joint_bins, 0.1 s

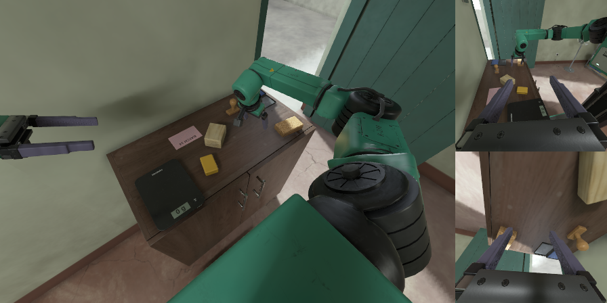R joints 46 69 -50 82 -128 83 -94, 462 -450 890, 10 -39 -91, 97 25 0, 80. L joints 57 30 -30 82 121 -93 134, 484 27 1130, -27 -91 -30, -95 22 20, 80. Torso joints 791. Camera 112 -45 1414, 47 -36 -81, -61 -80 0

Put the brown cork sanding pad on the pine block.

126 133 129 119 131 127 130 254 128 128 128 128 128 128 128 255 128
